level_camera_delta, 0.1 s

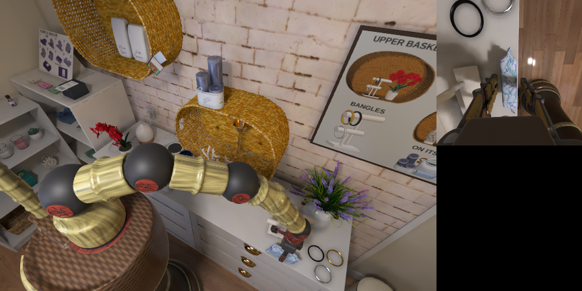R 316 1058 344, 0 100 0, -48 0 -88, 56. Base. Camera 1113, 0 70 71, 100 0 0

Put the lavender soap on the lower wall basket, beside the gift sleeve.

R500500500500501500478 B500500500
